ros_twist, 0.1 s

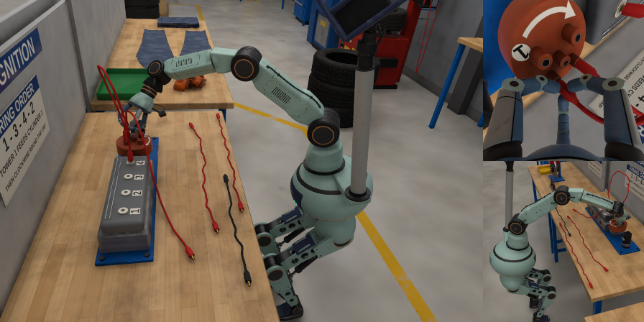R 696 -108 156, 51 49 -70, 57 42 71, 15, tips 0 -14 129, 14 7 131, -15 8 131. Base. Camera 514 1176 834, -17 -82 -54, -98 16 6

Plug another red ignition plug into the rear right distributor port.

twist: {linear: {x: -0.003, y: 0.007, z: 0.031}, angular: {x: 0.00, y: 0.00, z: 0.00}}
gripper: {position: 0.017}
thumb: {thumb_x: 0.000, thumb_y: -0.021, thumb_z: 0.011}
index: {index_x: 0.020, index_y: 0.020, index_z: 0.000}
middle: {middle_x: -0.020, middle_y: 0.019, middle_z: 0.000}
cmd_vel: {linear: {x: 0.000, y: 0.000}, angular: {z: 0.00}}
